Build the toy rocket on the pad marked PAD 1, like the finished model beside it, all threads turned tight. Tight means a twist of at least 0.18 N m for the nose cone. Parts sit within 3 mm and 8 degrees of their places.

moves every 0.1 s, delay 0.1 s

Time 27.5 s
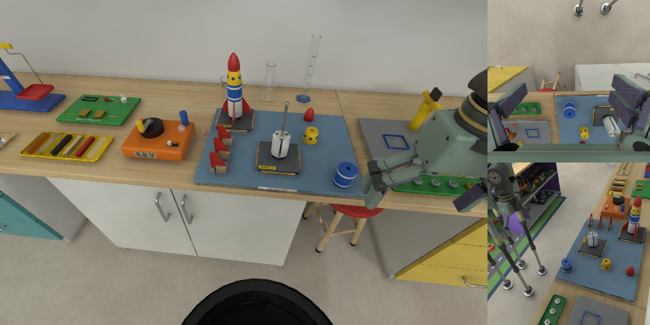C548 R565574296500600500401500515120e579544212

hold
B502502500
B507508500
B514517500
B522525500
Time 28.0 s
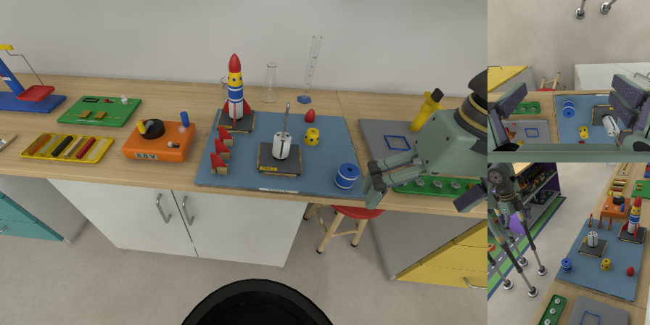C548 R565574296500600500401500515120e579544212

B527532500
B532537499
B533539499
B535540499
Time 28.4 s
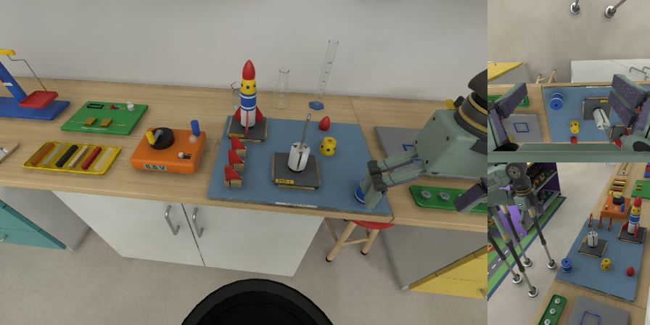C548 R565574296500600500401500515120e579544212

B533538500
B530535500
B525530500
B520522500
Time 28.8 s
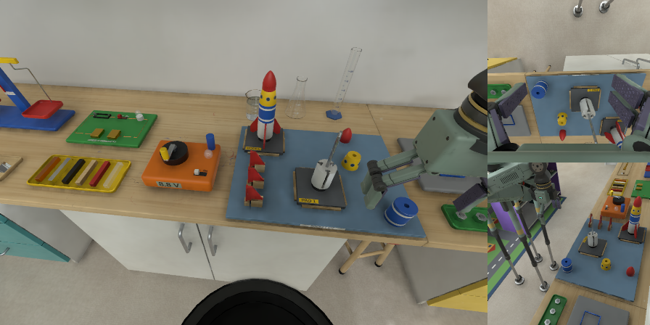C548 R565574296500600500401500515120e579543212

B513514500
B506507500
hold
hold
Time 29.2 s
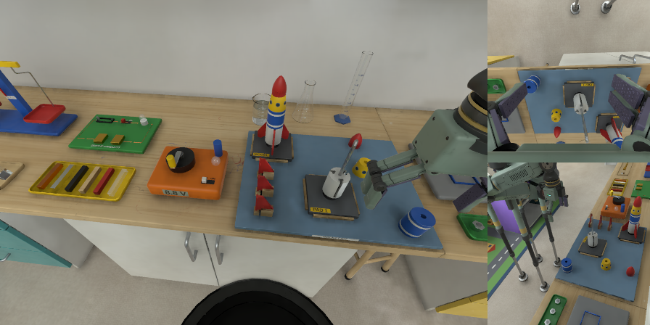C548 R565574296500600500401500515120e579543212

hold
hold
hold
R492501505499502500460
R483503510498506500460
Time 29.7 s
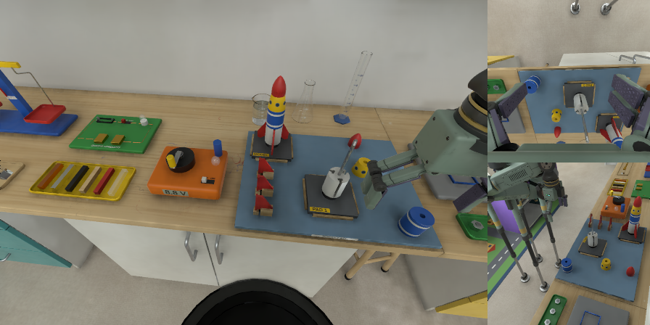C548 R564574296500600500401500515120e579543213

R474508515496514501460e505491523
R470512517495521502460e511499533
R469515518493526503460e512501537
R470517518493529504460e509500535
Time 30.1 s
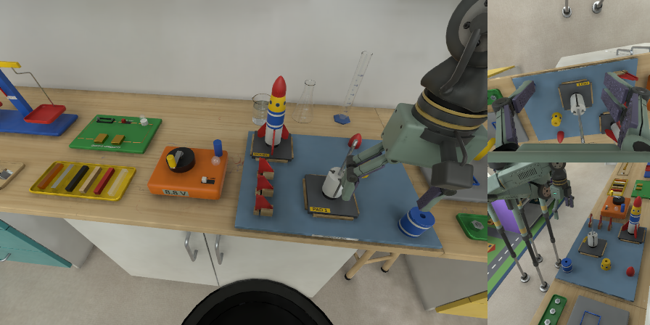C548 R554577302498600494407500537094e582541225

R470518517493531505460e507501531
R470518517493531506460e509509530
R470518517494531507460e506507524
R470519518495531507462e503503518
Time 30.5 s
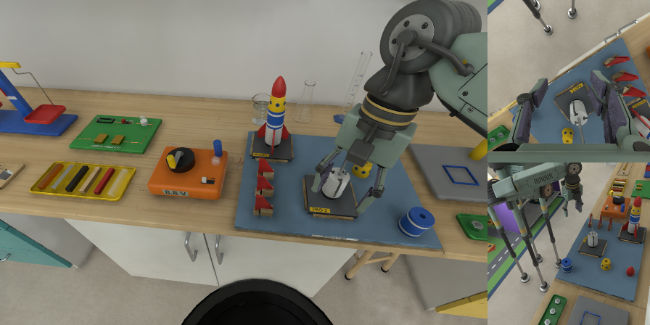C548 R541585310486598487432500573057e585542238

R471518517496530507500e505509515
R471518517497530508500e506512512
R472519517498531509500
R472519517498531509500
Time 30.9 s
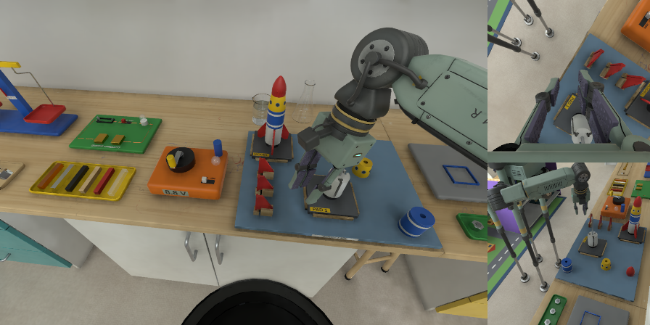C548 R529593317471595490469500595024e587545243

R476518515499527508500
R480518513500523507500e503509497
R487517508501516505500e506519498
R492514505501510503500e506517498
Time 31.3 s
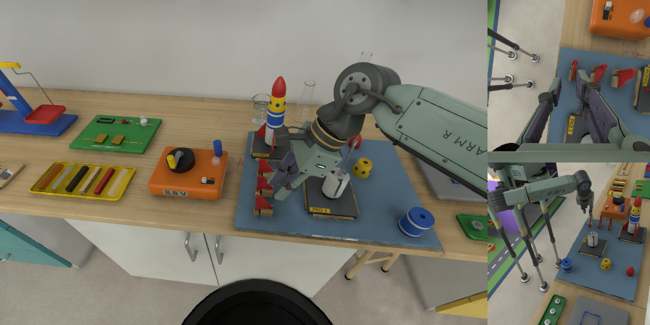C548 R519601323459591501505501600024e588548243

R496508502501505501500e503509499
Re501502498
hold
hold
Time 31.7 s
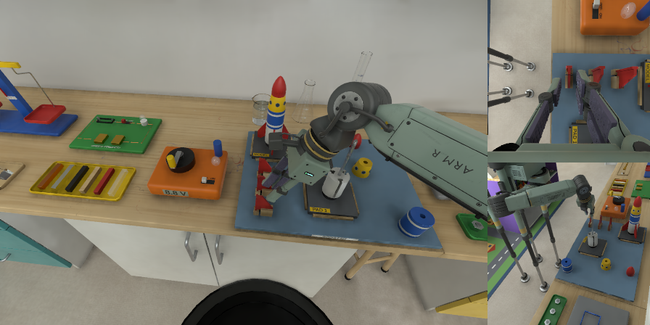C548 R518604324458591505511500599024e589551243

hold
R501511500
R501522501500501500500
R501528500
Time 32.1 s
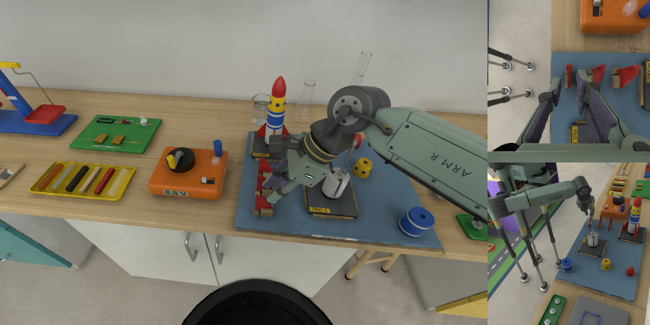C548 R518608324458591505511500599024e590552243

R501527500
R500522500
R500517500
R500508500
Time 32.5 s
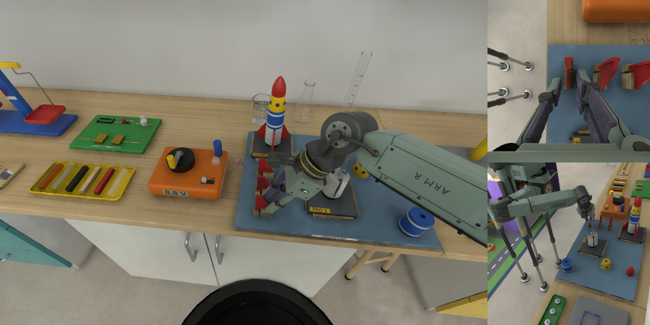C548 R518617324458591505512500599024e591556244

hold
R500500500
hold
R500500500500500500476
hold
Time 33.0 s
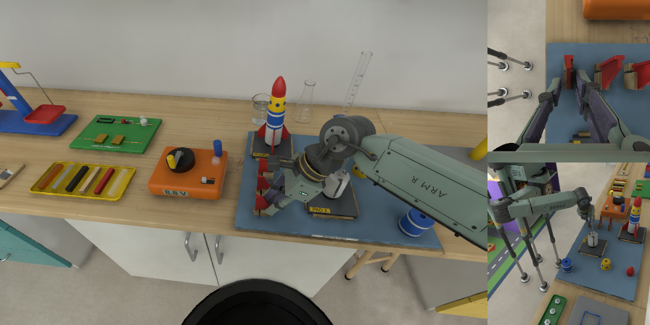C548 R518618324458591505512500599022e591557244

hold
hold
hold
hold
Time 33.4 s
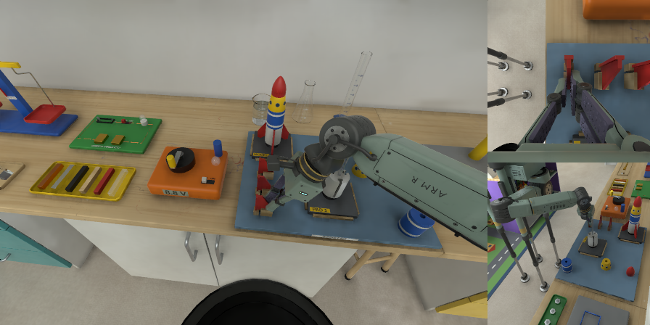C548 R518618324458591505512500599005e591557244

hold
hold
R500498500
R500490500
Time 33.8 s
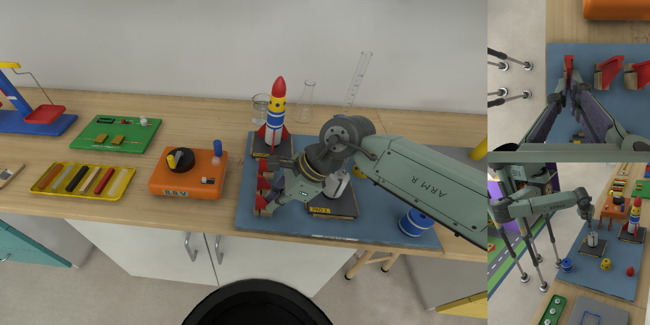C548 R518618324458591505512500599004e591556244

R501481500
R502476500500502500500
R504476500500505500500
R511480500500513500500e494485481
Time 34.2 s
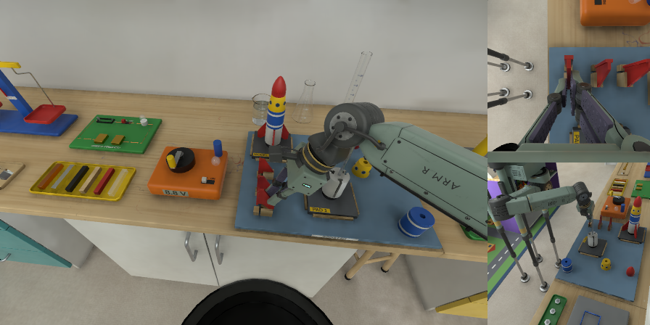C548 R519609324459591507515500599004e590553241

R519483501500521500500e491481470
R525486500500528501500e488482462
R527486500500532501500e490492462
R529487500500534500500e491498464
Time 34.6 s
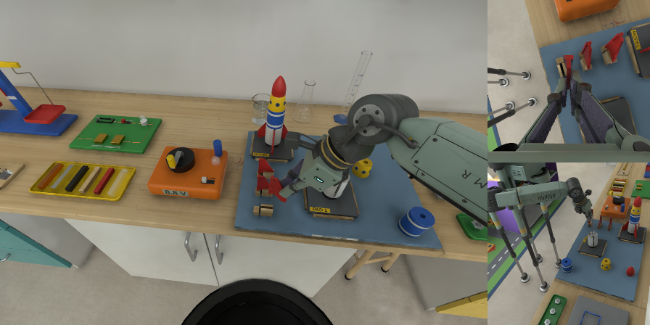C548 R528603324463591521550500587004e585547228

R530487501500534500500e489495468
R529488500500533500500e490497473
R530488500500534500500e489494475
R529489500500534500500e491497481
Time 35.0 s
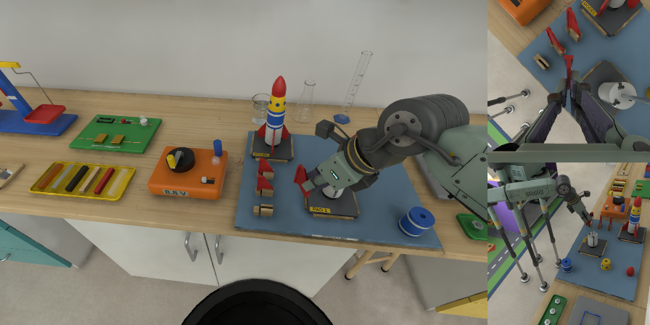C548 R541597324477590536584500554004e581545216

R529490500500534499500e494499486
R528491500500533499500e496500491
R528493500500532500500e499502495
R524497499500527500500e499501497
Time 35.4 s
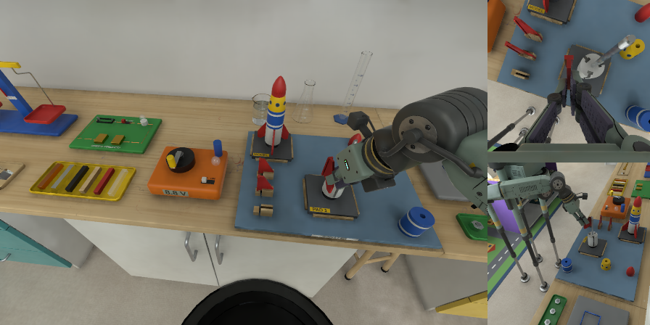C548 R553594324496591542600500509004e579546211

R518500500500520500500e500500500
R511506499500513499500e502504502
R505510500500506500500e505510503
R501508500500502500500e504509502
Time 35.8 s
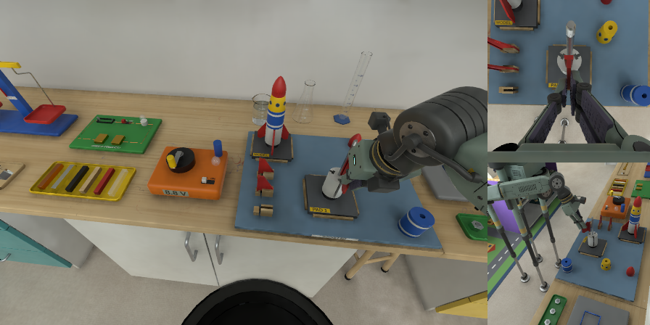C548 R558596324505590542599500488004e580548211

R500503500
hold
hold
R500503500499500500500
R500505500
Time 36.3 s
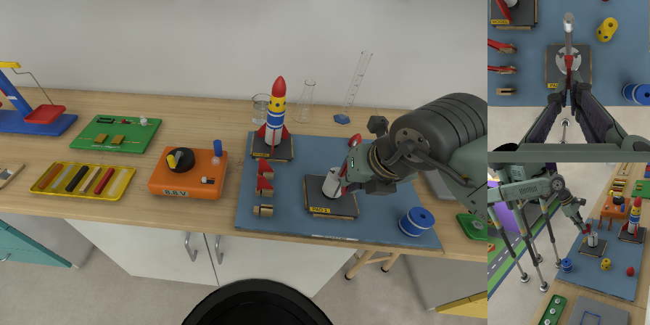C548 R558596324505591542599500488004e581549212

R500506500
R500506500
R500506500
R500506500
